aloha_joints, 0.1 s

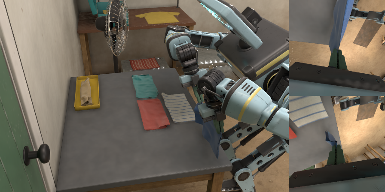R joints 138 7 -85 95 -63 74 1, 398 120 910, -25 36 -90, -96 0 27, 2. L joints 145 66 -90 116 117 -111 -35, 398 329 912, -25 1 -97, -97 0 25, 2. Torso joints 253. Base. Camera 789 1066 1554, -13 -84 -53, -99 17 -2
[2.527, 1.155, -1.563, 2.031, 2.036, -1.942, -0.606, 0.02, 2.407, 0.116, -1.476, 1.653, -1.091, 1.297, 0.016, 0.02, 0.253, 0.000, 0.000, 0.000]

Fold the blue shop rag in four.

[2.527, 1.155, -1.563, 2.031, 2.036, -1.943, -0.606, 0.03, 2.407, 0.116, -1.475, 1.652, -1.091, 1.298, 0.015, 0.04, 0.253, 0.000, 0.000, 0.000]
